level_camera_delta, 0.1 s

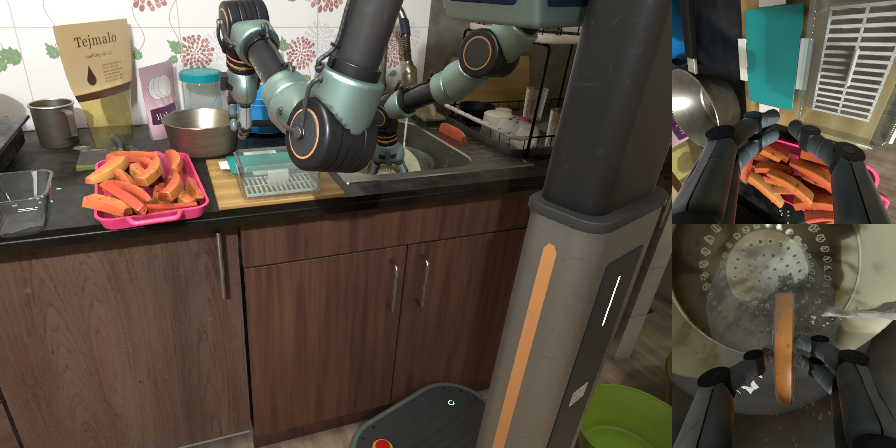R 171 540 1293, 15 97 20, 99 -14 -8, 16, tips 0 -17 145, 12 17 146, -12 15 146. L -186 290 981, -14 91 40, 31 42 -85, 9, tips 0 13 145, 12 -13 147, -12 -13 147. Base. Camera 1238, 1 46 89, 100 -3 0

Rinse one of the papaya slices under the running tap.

R500500500500500500485t500506498i500495499m500494498 L500500500500500500501t500500500i500501500m500501500 B500500500
